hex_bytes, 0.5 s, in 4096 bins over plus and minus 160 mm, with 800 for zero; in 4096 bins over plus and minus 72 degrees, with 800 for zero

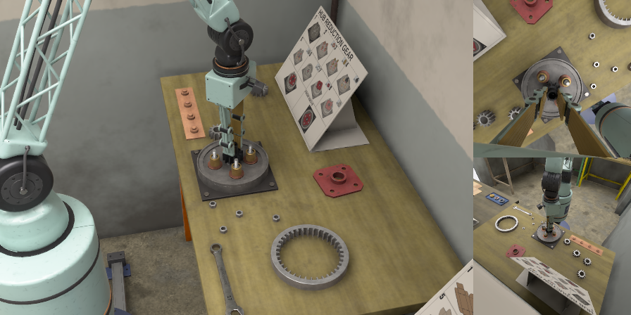R -24 1037 1269, 0 100 0, -51 0 -86, 27. Camera 1938, -1 65 76, 100 1 0

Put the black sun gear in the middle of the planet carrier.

8017FC87F800800800E03
